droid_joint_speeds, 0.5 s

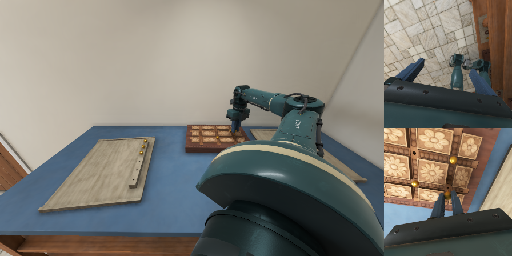R joints 67 103 -74 62 -83 87 -5, 222 -744 94, -1 0 -100, -57 -82 0, 16. L joints 89 77 -74 137 101 -100 61, 300 280 148, 1 1 -100, 0 -100 -1, 110. Torso joints 299. Base. Head -57 30. Camera 78 -76 472, 47 -73 -50, -84 -54 0

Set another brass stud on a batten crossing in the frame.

[-0.01, 0.00, -0.04, 0.00, 0.02, -0.04, 0.00, 0.92, 0.00, 0.00, 0.00, 0.00, 0.00, 0.00, 0.00, 0.00, 0.000, 0.000, 0.000, 0.000, 0.00, 0.00]
